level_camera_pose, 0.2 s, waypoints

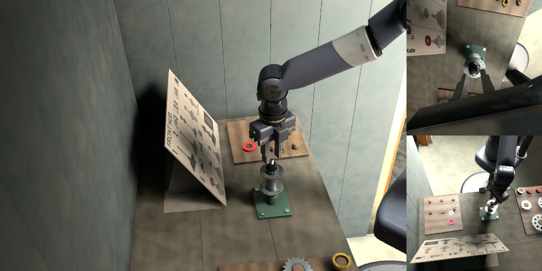R 115 743 842, 0 100 1, 87 0 49, 29. Camera 1727, -6 62 79, 100 9 0
R529686460500600501587500549029

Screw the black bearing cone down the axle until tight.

R529687460
